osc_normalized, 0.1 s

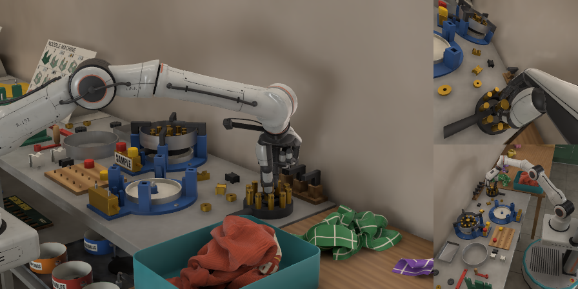R 729 -337 871, 2 2 -100, 78 63 3, 20, tips 21 45 176, 34 87 178, 9 85 177, -14 61 79, -31 60 72. Base. Camera -455 -1437 1513, 64 70 -31, 74 -68 -1

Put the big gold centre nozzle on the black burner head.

[0.000, 0.003, 0.000, 0.002, 0.001, -0.170, 0.94, 0.003, 0.025, -0.013, -0.003, -0.013, -0.004, -0.003, -0.016, -0.006, 0.000, 0.000, 0.000, 0.000, 0.000, 0.000, 0.000, 0.000, 0.000]
